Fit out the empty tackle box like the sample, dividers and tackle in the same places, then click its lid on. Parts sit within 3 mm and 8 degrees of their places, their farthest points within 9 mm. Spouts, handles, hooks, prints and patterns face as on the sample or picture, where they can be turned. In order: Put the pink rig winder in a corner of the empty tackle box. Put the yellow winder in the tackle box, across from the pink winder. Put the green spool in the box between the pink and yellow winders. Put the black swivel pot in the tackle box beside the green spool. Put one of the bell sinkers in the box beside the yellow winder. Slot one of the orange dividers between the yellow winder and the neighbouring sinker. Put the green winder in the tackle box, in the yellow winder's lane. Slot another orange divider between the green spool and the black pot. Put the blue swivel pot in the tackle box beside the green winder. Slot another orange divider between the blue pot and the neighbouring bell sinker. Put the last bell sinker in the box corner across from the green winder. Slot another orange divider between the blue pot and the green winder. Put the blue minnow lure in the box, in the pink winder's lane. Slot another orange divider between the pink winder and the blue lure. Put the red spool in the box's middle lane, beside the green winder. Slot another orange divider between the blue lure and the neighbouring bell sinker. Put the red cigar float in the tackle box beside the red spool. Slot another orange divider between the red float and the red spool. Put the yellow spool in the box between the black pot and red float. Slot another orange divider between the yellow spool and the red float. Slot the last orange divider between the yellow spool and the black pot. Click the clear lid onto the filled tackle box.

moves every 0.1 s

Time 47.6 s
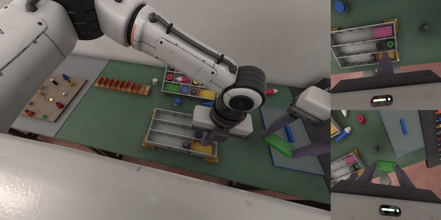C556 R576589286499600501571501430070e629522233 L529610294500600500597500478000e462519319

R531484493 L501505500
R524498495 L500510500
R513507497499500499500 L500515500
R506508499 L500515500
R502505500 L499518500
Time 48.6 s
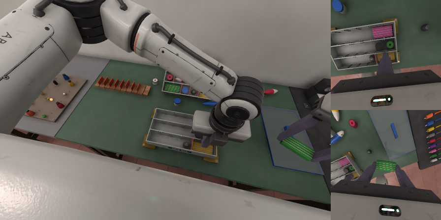C556 R585590284500600500571500430070e631525224 L530613294501600504598499478000e464521319

hold
L497518492
L497516492
L497512492
L497508492
L497499492
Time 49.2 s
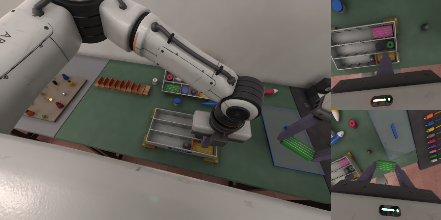C556 R585589283500600500571500430070e630525223 L529612293501600503598500478000e463520319

L495489494
L490481509e485488503
L480481522499500500518
L472488530
L468496535
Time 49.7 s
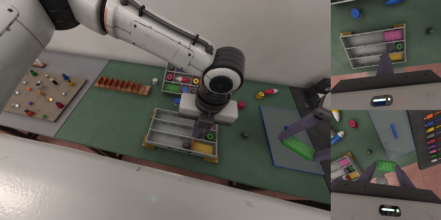C556 R585589283500600500571500430070e630525223 L519605302501600500597499477006e452516321

L467500537
L467501537
L466501537500500501500e464500501
L466501538e466500499
L467500538e467500497
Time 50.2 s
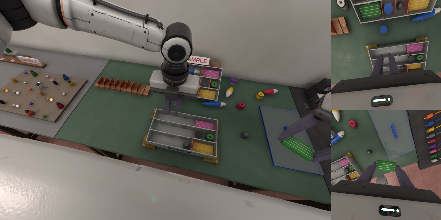C556 R585589283500600500571500430070e630525223 L501605323501600500597499477018e430517323

Re500497499 L467501537
L467500537
L466500537
L467500537
L467500537
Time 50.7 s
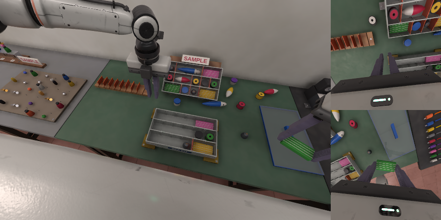C556 R585589283500600500571500430070e630524223 L482605344500600500597499477018e414520321

L467500537
L467501536e488501496
L470501533
L476501528
L483505519
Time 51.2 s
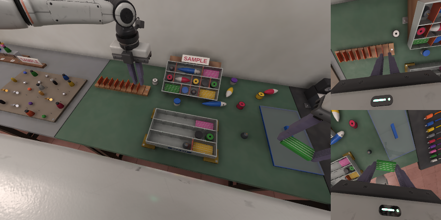C556 R585589283500600500571500430070e630524223 L466606362500600499597499477018e407522319

L490508511
L496507505
L499504501
L501502500
hold
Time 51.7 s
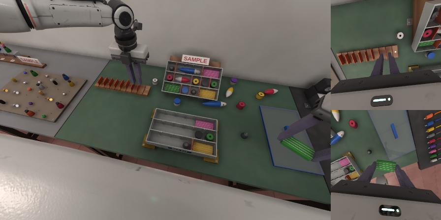C556 R585589283500600500571500430070e630524223 L465609364500600500597500477018e407524319

hold
L500500500
R499500500
R493500501500499500500
R485500503500497500500
R473500505500495500500
R462500506500494500500
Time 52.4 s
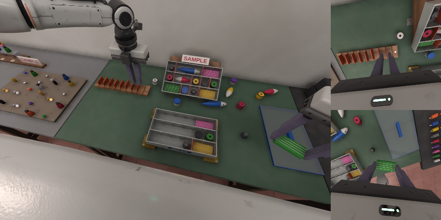C556 R578589285500600500574500433070e629522230 L465608364500600500597500477018e407524319

R455500508500493500500
R452500509500492501500e483483547
R451500508500492501500e478482547
R451500508500492501500e473485547
R451500508500492501500e469488546
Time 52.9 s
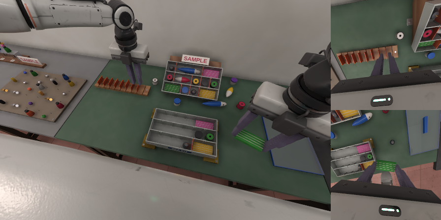C556 R552589289500600499583499444070e618513257 L465608364500600500597500477018e407524319

R451500509501492501500e465491544
R451500509501492501500e463492540
R451501509500492501500e460495537
R451503508500492501500e458498534
R452505508500492501500e457500530
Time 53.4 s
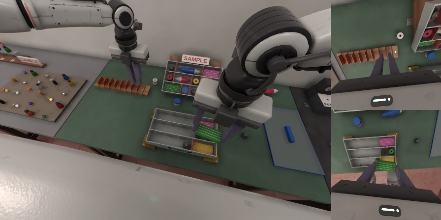C556 R524590294500600499591499458070e596509279 L465608364500600500597500477018e407524319

R453507508501492501500
R453510508501492501500
R454516508500492501500
R458521508500492501500
R468526506501494500500
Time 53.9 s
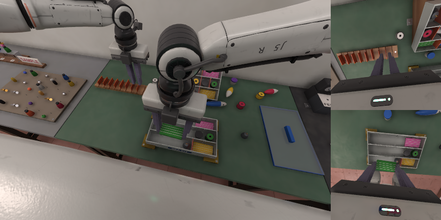C556 R499597299500600499596500473070e572513293 L465608364500600500597500477018e407524319

R478528504501496500500
R488524503
R496517502501499501500
R500510501
R501505499
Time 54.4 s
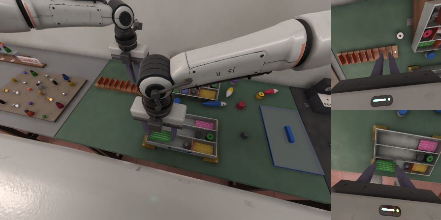C556 R492609300500600500597500477070e564520296 L465608364500600500597500477018e407524319

hold
hold
R500500501
hold
hold
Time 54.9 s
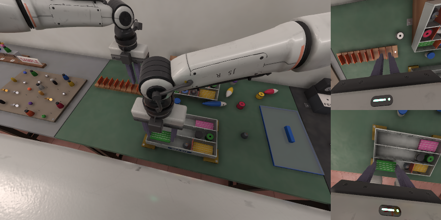C556 R492609300500600500597500477070e564520296 L465608364500600500597500477018e407524319

R500502499 L500503499
R500505499499500500500 L501506499
R500507500 L500509499
R500509500 L500510500
R500512500 L500508500
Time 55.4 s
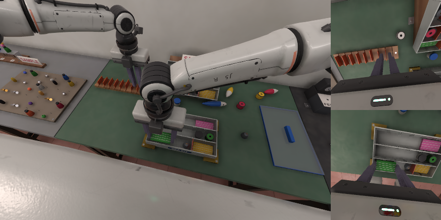C556 R492612300500600500597500477070e564522296 L465612364500600500597500477018e407525319

R500514500500500500497e496504501 L500505500
R500516500
R500513500
R500507500
R500503500
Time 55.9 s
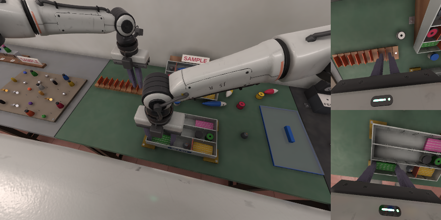C556 R492618300500600500597500477070e562525296 L465613364500600500597500477018e407526320

hold
R500503500500500500503 L500500500500500500482
hold
hold
hold
hold
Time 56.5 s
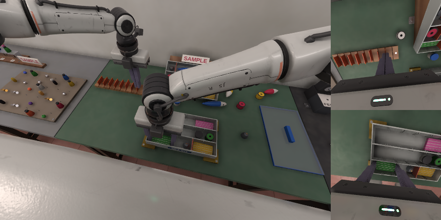C556 R492619300500600499597500477073e562525296 L465613364500600500597500477000e407526319

hold
R500499500
hold
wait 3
R500493500
R501487500
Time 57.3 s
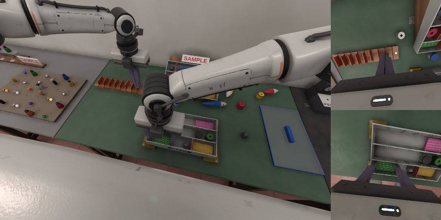C556 R492618300500600500597500477073e563524296 L465613364500600500597500477000e407526319

R503489499
R507494498500500500460
R512498497500500500460
R516500497500500500460
R518500496
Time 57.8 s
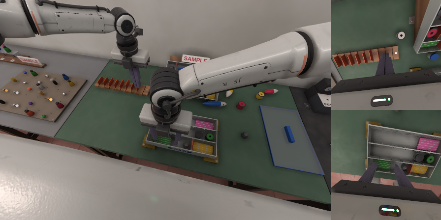C556 R496614299500600500597500477064e568522295 L465613364500600500597500477000e407526319

R518500496500500500460
R516500496500500500479
R513500497
R509502498
R505504499
